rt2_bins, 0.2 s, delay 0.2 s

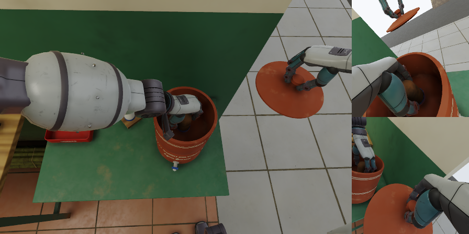R 511 -391 428, 5 2 -100, 91 41 5, 18, tips 21 37 153, 30 78 154, 5 75 154. L 544 -42 271, 0 0 -100, -25 97 0, 58, tips 21 -19 153, 30 -97 154, 6 -97 154. Camera 286 99 925, 39 -16 -91, -29 -95 4

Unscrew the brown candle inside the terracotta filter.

0 128 128 128 128 128 128 247 128 128 128 128 128 128 128 128 128 129 128 128 128 127 100 131 128 128 128 128 128 128 128 128 128
